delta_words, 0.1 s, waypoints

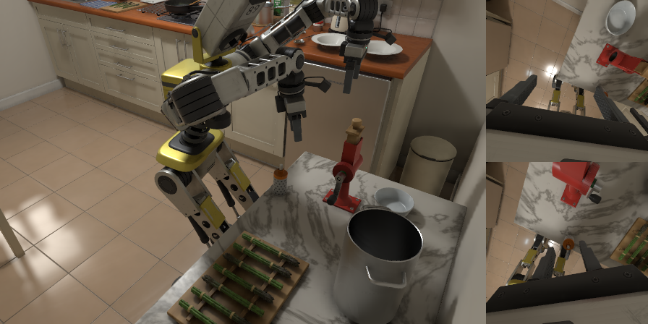R 141 511 859, 16 99 3, 6 2 -100, 46. L 321 435 1020, 0 100 0, -42 0 -91, 110. Base. Camera 1539, -1 58 81, 100 1 0

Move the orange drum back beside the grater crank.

R left 32 down 49 away 8 tipnear 1 cw 3 tipleft 6 L right 0 B500500500
